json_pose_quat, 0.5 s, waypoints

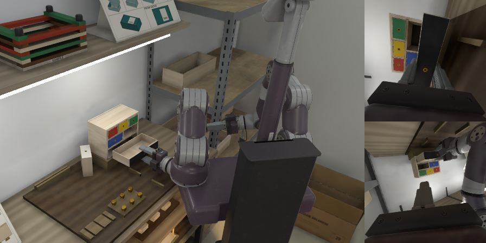R 423 0 210, 26 93 -26, -96 28 1, 0. L 423 296 93, 75 66 -4, -3 -3 -100, 41. Base. Camera -866 490 1042, 83 -23 -51, -22 -97 8
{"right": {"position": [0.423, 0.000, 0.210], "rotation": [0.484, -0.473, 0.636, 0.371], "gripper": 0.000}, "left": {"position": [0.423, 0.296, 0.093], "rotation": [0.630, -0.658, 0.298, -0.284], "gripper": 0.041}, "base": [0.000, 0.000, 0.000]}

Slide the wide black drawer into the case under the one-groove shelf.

{"right": {"position": [0.421, 0.000, 0.211]}, "left": {"position": [0.424, 0.302, 0.089], "rotation": [0.649, -0.649, 0.281, -0.279], "gripper": 0.001}}
